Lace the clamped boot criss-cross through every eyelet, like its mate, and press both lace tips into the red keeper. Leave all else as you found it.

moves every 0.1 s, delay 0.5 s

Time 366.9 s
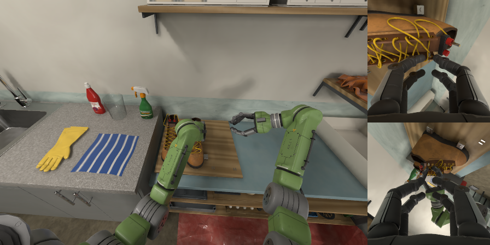C542 R556611365421550535498556417014t518485646i518515647m482515647r482485646e575619284 L521633378527568568501429571014t519515646i518485646m482485646r482515646e473632280

L507509508500493506500
L503512510500496503500
L501513510
L499510509
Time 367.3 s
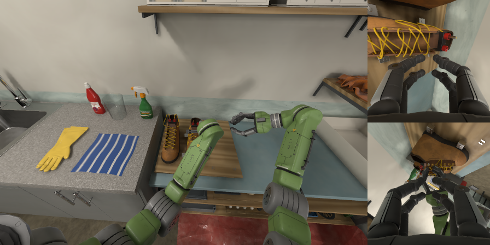C542 R556612365421550535498556417014t518485646i518515647m482515647r482485646e575619284 L525633377499571571502430571014t519515646i518485646m482485646r482515646e485626282

L497506506
L498503502
L500502500
Lt500499500
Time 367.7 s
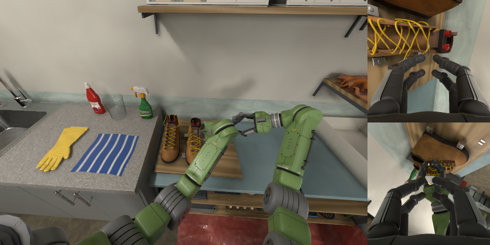C542 R556612365421550535498556417014t518485646i518515647m482515647r482485646e574619284 L527637381487570570501429571014t519515646i518485646m482485646r482515646e488623285

hold
Lt499499500
hold
hold
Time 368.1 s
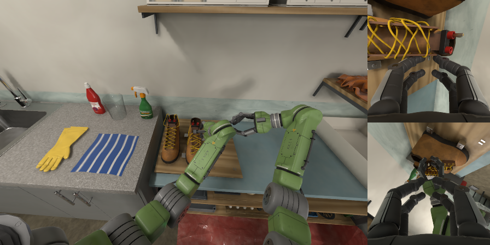C542 R556612365421550535498556417014t518485646i518515647m482515647r482485646e575619284 L526639384487570570501429571014t519516646i518485646m482485646r482515646e488623285

hold
L501501500
L502501500t501500500
Li500500501
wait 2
Li500500499
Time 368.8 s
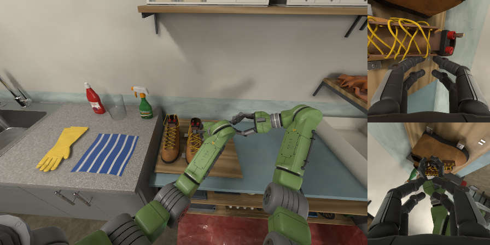C542 R556612365421550535498556417014t518485646i518515647m482515647r482485646e575619284 L526640384487570570501429571013t518515646i518485646m482485646r482515646e488623285

Li500500499
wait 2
Lt500495500i500504500m500505500r500495500
hold
Lt500495500i500504500m500505500
Lt500495500i500505500m500505500r500495500
Lt500495500m500505500r500495500
Lt499500500i500502500m500505500r500495500
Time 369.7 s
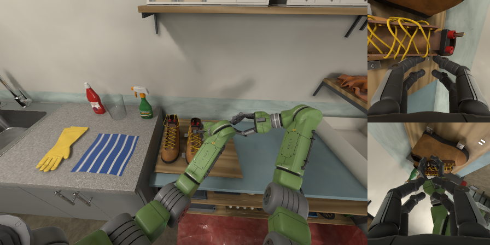C542 R556612365421550535498556417014t518485646i518515647m482515647r482485646e575619284 L526640384487570570501429571012t519514647i518486646m482486647r482514646e488623285

Li500500499m500505500r500495500
Lm500506500r500494500
Lt500500499m500507499r500493499
Lt501495499i500506499m500506497r500494497
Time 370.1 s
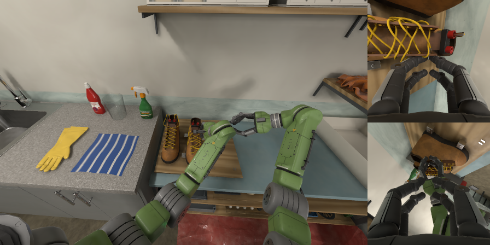C542 R556612365421550535498556417014t518485646i518515647m482515647r482485646e575619284 L526640384487570570501429571003t519509647i518490647m482492647r482508647e488623285

Lt501492497i500511497m500511494r500489494
Lt500491497i500512496m500512493r500488493
L502500499500502498500m500513494r500488494
L504498498500506493500m500512494
